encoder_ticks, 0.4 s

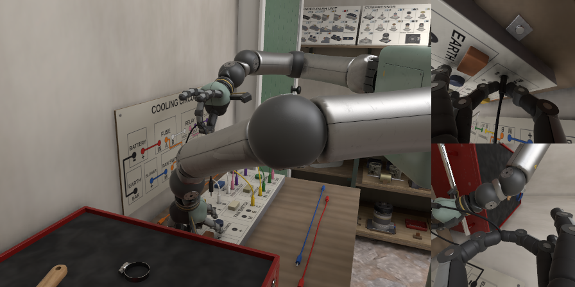R joints 94 57 -88 115 -28 14 88, 573 -32 345, 29 86 -41, 14 39 91, 0, tips 0 -12 129, 23 78 145, 0 2 132, -23 78 145. L joints 90 21 -115 83 -31 13 -5, 606 -42 54, 9 -56 -82, 96 28 -8, 7, tips 0 13 144, 23 -83 143, 0 -12 146, -23 -78 145. Torso joints 725. Base. Camera 463 770 544, 8 -95 -29, -100 -9 1
3114,2698,1044,3352,1732,2211,3048,0,0,-12,129,23,78,145,0,2,132,-23,78,145,3074,2291,738,2991,1693,2194,1989,7,0,13,144,23,-83,143,0,-12,146,-23,-78,145,725,0,0,2048

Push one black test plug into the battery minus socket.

3114,2714,1051,3387,1729,2195,3060,0,0,-4,125,23,78,145,0,-11,122,-23,78,145,3120,2388,729,3128,1686,2146,2029,14,0,18,144,23,-88,140,0,-17,146,-23,-86,141,724,0,0,2048
